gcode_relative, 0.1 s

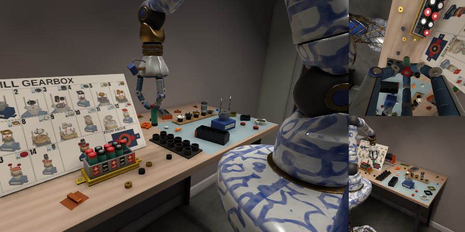R 425 196 187, 0 -1 -100, 100 -1 0, 15, tips 0 -16 145, 14 8 145, -13 7 145. Base. Camera -84 436 332, 81 -50 -30, -52 -85 2

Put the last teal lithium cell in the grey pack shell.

G91 G1 X-1.3 Y22.9 Z-0.2 A0.1 B0.3 C-0.5 S0.3
